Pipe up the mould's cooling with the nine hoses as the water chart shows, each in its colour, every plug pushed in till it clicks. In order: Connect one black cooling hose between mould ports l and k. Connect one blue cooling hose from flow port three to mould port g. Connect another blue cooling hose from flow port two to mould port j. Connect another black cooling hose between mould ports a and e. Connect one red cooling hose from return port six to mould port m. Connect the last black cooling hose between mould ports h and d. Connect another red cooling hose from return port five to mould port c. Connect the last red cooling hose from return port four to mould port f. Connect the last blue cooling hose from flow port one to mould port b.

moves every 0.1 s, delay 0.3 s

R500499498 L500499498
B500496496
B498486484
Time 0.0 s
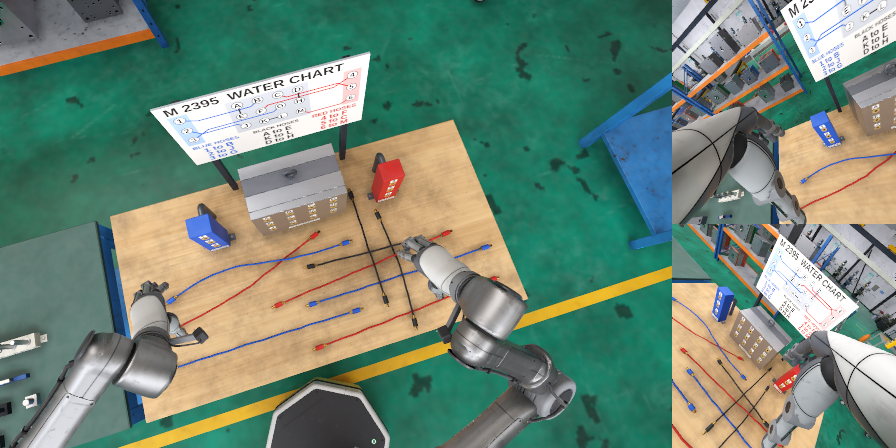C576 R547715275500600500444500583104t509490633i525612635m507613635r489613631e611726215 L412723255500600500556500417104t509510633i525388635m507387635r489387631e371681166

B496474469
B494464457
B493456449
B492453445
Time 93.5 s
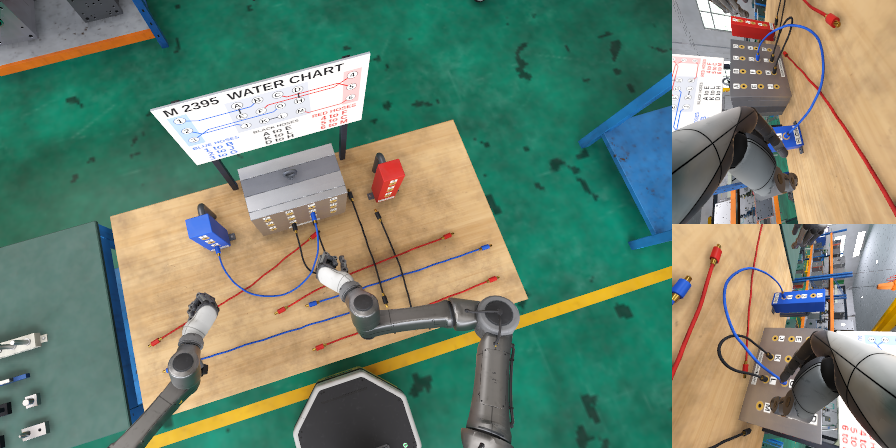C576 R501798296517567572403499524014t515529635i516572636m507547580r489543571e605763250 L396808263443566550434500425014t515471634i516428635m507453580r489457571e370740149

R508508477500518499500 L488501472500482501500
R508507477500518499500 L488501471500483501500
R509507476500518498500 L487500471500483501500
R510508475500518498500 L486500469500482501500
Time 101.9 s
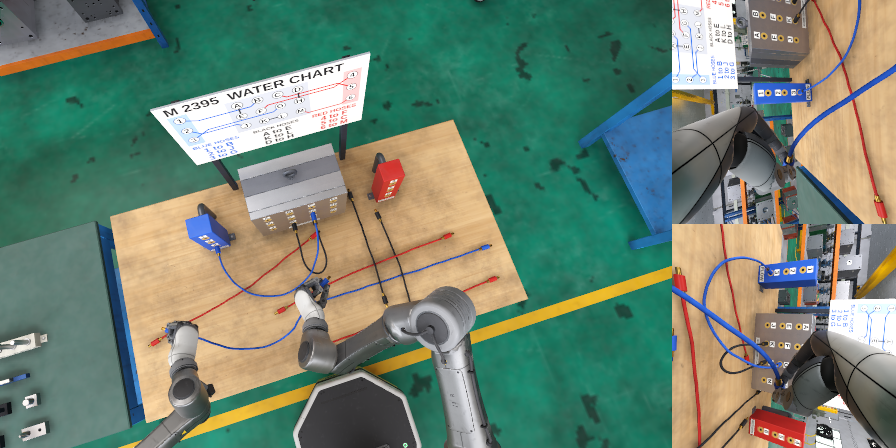C576 R491787276547564560421501561000t517540634i517565636m507549568r489547560e555697250 L388787245428565523469499405001t517462633i517437636m507452567r489454560e368729140

R481504518500482502500t509540478i511454473 L513503528500518500500
R481507518499482502500e512516507 L513505527500518499500
R481510518499482501500e510518507 L513506527500518499500
R481512518499482501500e509522508 L513507528501518499500
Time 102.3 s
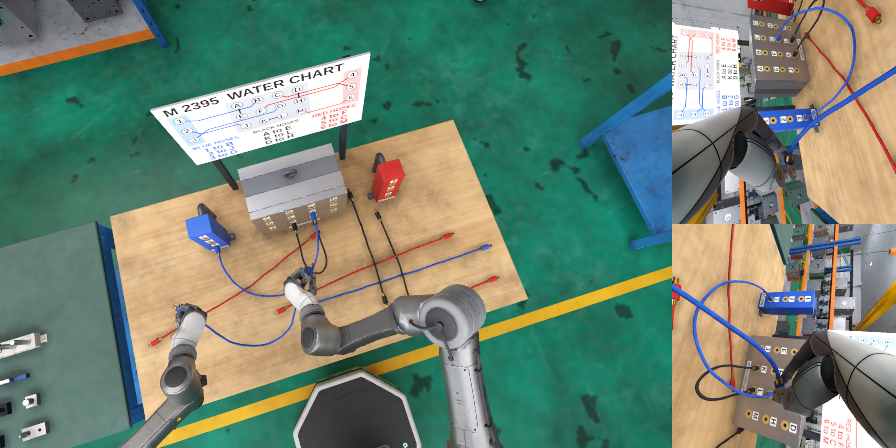C576 R481786284530565570408501538000t517541633i517565636m507549568r489547560e560698252 L394786258437565542445499417001t517461633i517436636m507452567r489454560e369730144

R481514519499481501500e508525508 L513510528500518499500
R481516519499481501500 L512512528500518499500
R482520519499482501500 L513514529500518499500t508460478i510544473
R481523520500482501500 L512516529500518500500
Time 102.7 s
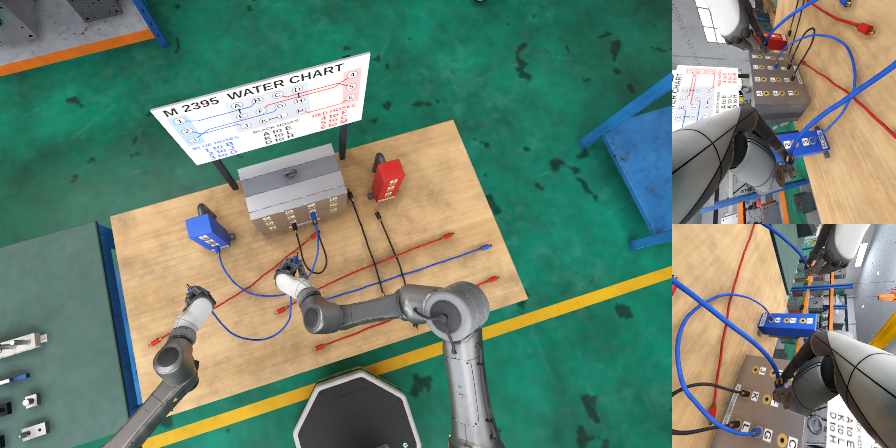C576 R471790293510565575401501512000t517541633i517565636m507549568r489547560e563704254 L400789271450565557424500435001t517461633i517436636m507452567r489454560e370731150

R482531521500483501500 L510518529500516500500
R485538521499486501500 L507519528500513499500
R490543519499492501500 L503519522500508500500
R495542515 L499518516
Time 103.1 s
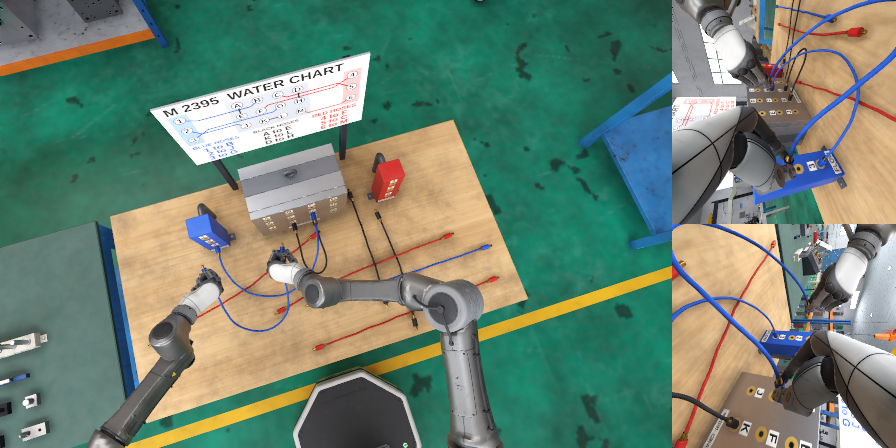C576 R460798302489566575401501484000t517541633i517565636m507549568r489547560e565718257 L406795285468566568409500458001t517461633i517436636m507452567r489454560e374731163

R497534512500499501500 L498515512t507464481i509541476
R498524511i511453472 L498510511500500500500t506470486i507535482
R499514510 L498505510t505477491i505528488m500499499r500499499
R500506508t507536481i510456475 L499501508t505482494i504523491
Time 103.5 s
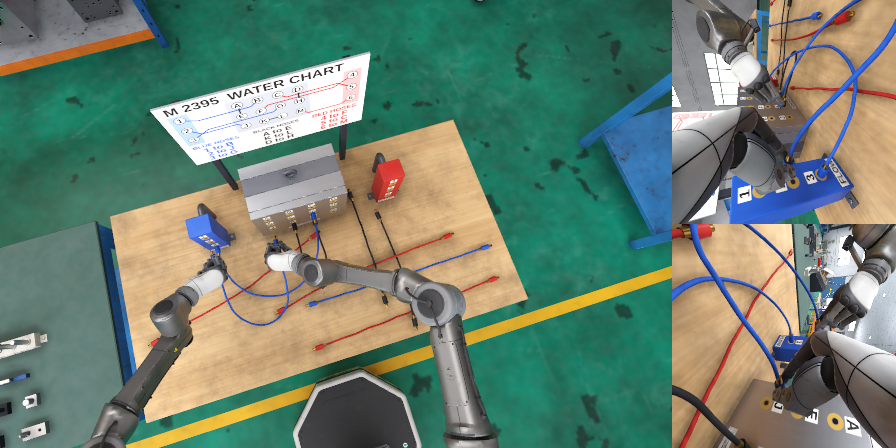C576 R454816310480566572404501472000t517541633i517565636m507549568r489547560e563742258 L407804296478566572405500470001t517461633i517436636m507452567r489454560e380733175

R500500503500500501500t507532485i509460479 L499500504t505481494
R501499500t506525490i507466485m500501499r500501498 Lt505480493m500500501
Rt505517494i505474490
Rt505519493i504476490r500500499
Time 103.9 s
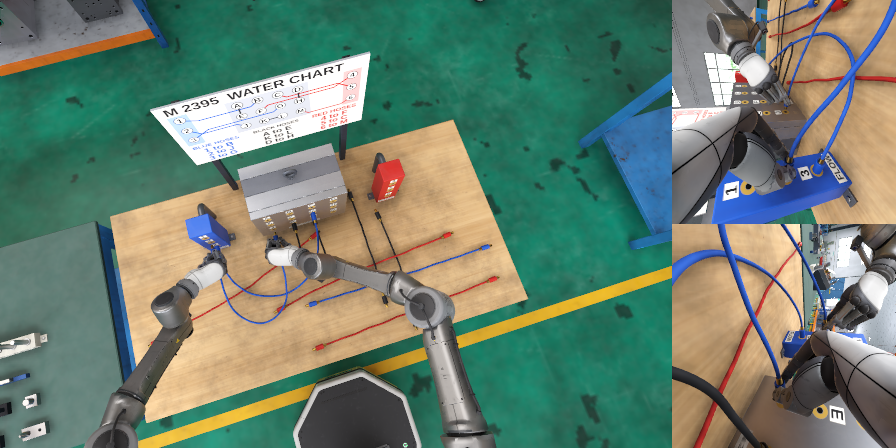C576 R453823315479566572404501471000t517541633i517565636m507549568r489547560e561752256 L406808301478566572404500471003t516462634i517437636m507451567r489453559e383735180

Rt506521492r500500501
R501499499t506521492m500499501
Rt506521492i504477491r500500501 L502499498
Rt506521493
